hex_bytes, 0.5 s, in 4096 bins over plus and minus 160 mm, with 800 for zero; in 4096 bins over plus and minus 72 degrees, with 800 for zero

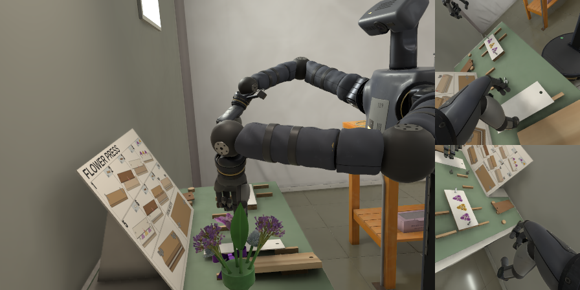R 29 274 1269, 0 100 0, -83 0 -56, 29, tips 16 17 107, 16 78 108, 6 43 74, -10 40 66, -21 39 60. L 27 350 752, 1 98 -20, 0 -20 -98, 61, tips 15 -9 124, 24 -85 125, 6 -85 125, -10 -40 66, -21 -39 59. Base. Camera 423, -2 21 98, 100 8 0

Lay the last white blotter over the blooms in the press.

7FC7FB7FC800800800B278008008008008008008008008008008008008008008007FE7F48448008008005DD800800800800800800800800800800800800800800800800800800
